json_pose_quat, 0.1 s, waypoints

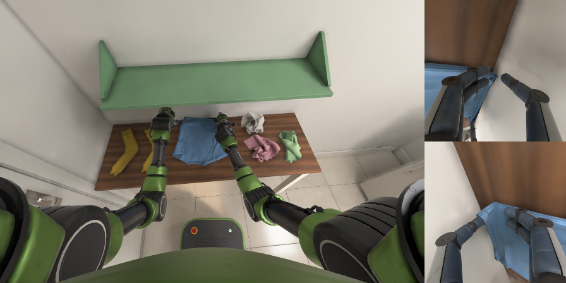R 719 -37 829, 57 13 -81, -82 9 -57, 32, tips 0 -26 145, 12 22 146, -12 24 147. L 716 231 874, 51 -9 -86, 84 28 47, 19, tips 0 19 145, 12 -18 146, -12 -18 146. Base. Camera 103 1 1612, 52 0 -85, 0 -100 0
{"right": {"position": [0.719, -0.037, 0.829], "rotation": [0.265, -0.655, 0.690, -0.159], "gripper": 0.032, "thumb": [0.000, -0.026, 0.145], "index": [0.012, 0.022, 0.146], "middle": [-0.012, 0.024, 0.147]}, "left": {"position": [0.716, 0.231, 0.874], "rotation": [0.238, 0.588, 0.763, 0.122], "gripper": 0.019, "thumb": [0.000, 0.019, 0.145], "index": [0.012, -0.018, 0.146], "middle": [-0.012, -0.018, 0.146]}, "base": [0.000, 0.000, 0.000]}

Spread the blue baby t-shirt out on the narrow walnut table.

{"right": {"position": [0.724, -0.037, 0.833], "rotation": [0.280, -0.651, 0.686, -0.167], "gripper": 0.066, "thumb": [0.000, -0.040, 0.145], "index": [0.012, 0.045, 0.147], "middle": [-0.012, 0.041, 0.147]}, "left": {"position": [0.716, 0.231, 0.875], "index": [0.012, -0.017, 0.146]}}
